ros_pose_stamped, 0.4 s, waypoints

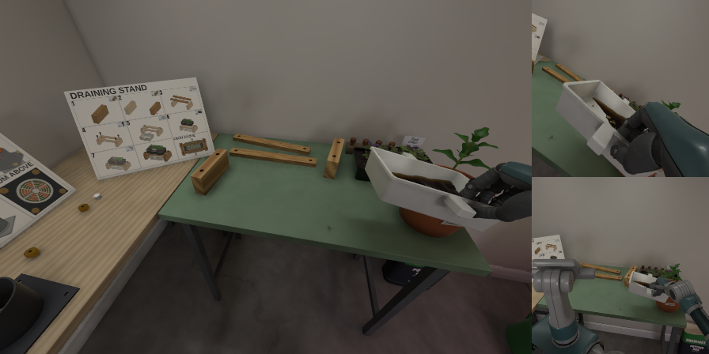R 498 -124 215, 14 36 -92, 85 43 30, 0, tips 16 41 124, 21 54 126, 5 51 124, -13 48 121, -27 49 109. Base. Head 31 40. Camera 125 40 481, 65 40 -64, 52 -85 0
pose: {position: {x: 0.4979, y: -0.1239, z: 0.2150}, orientation: {x: -0.495, y: -0.846, z: -0.197, w: 0.031}}
gripper: {position: 0.0000}
thumb: {thumb_x: 0.0158, thumb_y: 0.0407, thumb_z: 0.1236}
index: {index_x: 0.0205, index_y: 0.0538, index_z: 0.1258}
middle: {middle_x: 0.0047, middle_y: 0.0512, middle_z: 0.1239}
ring: {ring_x: -0.0127, ring_y: 0.0478, ring_z: 0.1212}
little: {little_x: -0.0268, little_y: 0.0492, little_z: 0.1089}
base: {forward: 0.0000, left: 0.0000, turn_left: 0.000}
head: {pan: 0.549, tilt: 0.701}

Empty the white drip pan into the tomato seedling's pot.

pose: {position: {x: 0.5046, y: -0.1263, z: 0.2378}, orientation: {x: -0.503, y: -0.831, z: -0.207, w: 0.121}}
thumb: {thumb_x: 0.0184, thumb_y: 0.0742, thumb_z: 0.1055}
index: {index_x: 0.0191, index_y: 0.0298, index_z: 0.1137}
middle: {middle_x: 0.0049, middle_y: 0.0434, middle_z: 0.1198}
ring: {ring_x: -0.0111, ring_y: 0.0438, ring_z: 0.1193}
little: {little_x: -0.0265, little_y: 0.0488, little_z: 0.1088}
base: {forward: 0.0001, left: -0.0002, turn_left: 0.000}
